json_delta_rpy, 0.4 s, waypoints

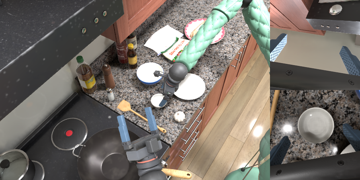R 706 -141 80, 35 5 -93, 15 -99 0, 109. L 682 286 549, 43 -69 58, 43 72 54, 110. Camera 504 674 1212, 25 -57 -79, -95 -30 -8

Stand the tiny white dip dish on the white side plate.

{"right": {"position": {"x": 19.8, "y": 2.2, "z": -56.1}}, "left": {"position": {"x": 1.2, "y": 0.3, "z": -0.6}, "rotation": {"roll": 0.0, "pitch": 0.1, "yaw": 0.0}}}
